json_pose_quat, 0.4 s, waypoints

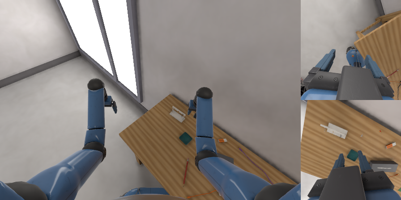R 585 -279 215, 14 -2 -99, -17 -99 0, 44. L 576 275 250, 0 0 -100, 0 -100 0, 94. Base. Camera 107 0 936, 63 0 -77, 0 -100 0
{"right": {"position": [0.585, -0.279, 0.215], "rotation": [0.005, 0.994, -0.085, 0.071], "gripper": 0.044}, "left": {"position": [0.576, 0.275, 0.250], "rotation": [0.000, 1.000, 0.000, 0.000], "gripper": 0.094}, "base": [0.000, 0.000, 0.000]}

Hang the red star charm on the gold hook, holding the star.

{"right": {"position": [0.604, -0.424, 0.165], "rotation": [0.047, 0.951, -0.234, 0.196], "gripper": 0.006}, "left": {"position": [0.576, 0.275, 0.251]}}
